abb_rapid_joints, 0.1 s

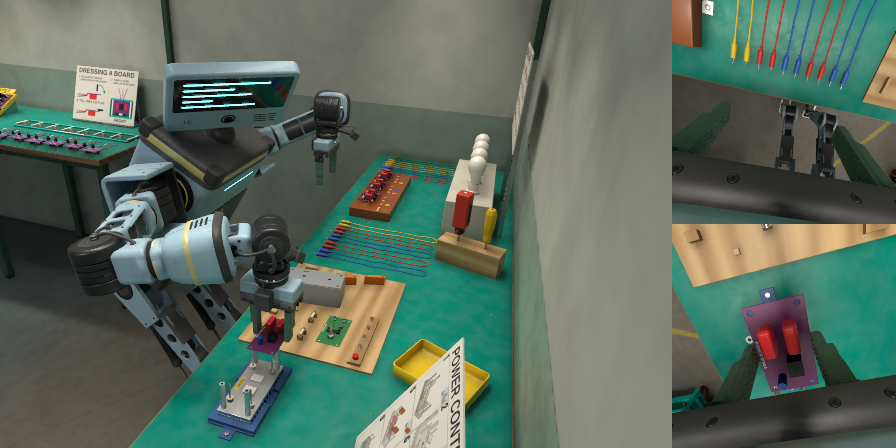R joints 131 72 -90 98 95 -100 -63, 485 -449 116, 0 0 -100, 100 0 0, 57. L joints 142 51 -79 126 118 -104 80, 364 208 210, 1 1 -100, 0 -100 -1, 110. Torso joints 367. Base. Camera 828 -1160 732, -27 86 -43, 95 31 4
T_ROB_R: MoveAbsJ [131.4,71.6,-90.3,97.9,95.2,-99.9,-63.2], vmax, fine, tool0;
T_ROB_R: g_MoveTo 57.0;
T_ROB_L: MoveAbsJ [141.8,51.2,-79.2,126.3,117.7,-103.6,79.7], vmax, fine, tool0;
T_ROB_L: g_MoveTo 110.0;
Set_torso [367.2];
Set_base [0.0,0.0,0.0];

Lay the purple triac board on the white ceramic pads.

T_ROB_R: MoveAbsJ [129.2,76.3,-90.0,96.4,93.2,-98.7,-69.5], vmax, fine, tool0;
T_ROB_R: g_MoveTo 51.0;
Set_base [-0.1,0.1,0.0];
